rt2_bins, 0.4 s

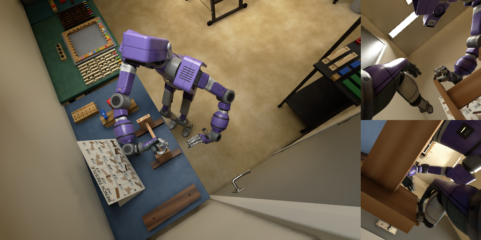R 447 236 1021, 0 100 -1, -100 0 0, 0, tips 18 37 106, 19 55 107, 6 44 65, -10 42 58. L 336 323 932, 87 -48 1, 3 4 -100, 87, tips 15 4 124, 21 -98 125, 4 -98 125, -12 -98 122. Base. Camera 583 479 2111, -29 -23 -93, -49 87 -6

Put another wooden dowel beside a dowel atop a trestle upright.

0 128 128 124 128 128 128 255 128 128 128 128 128 128 128 128 128 128 128 128 128 128 128 128 128 128 23 128 128 128 128 128 128 128 128 128 128 128 128 128 128 128
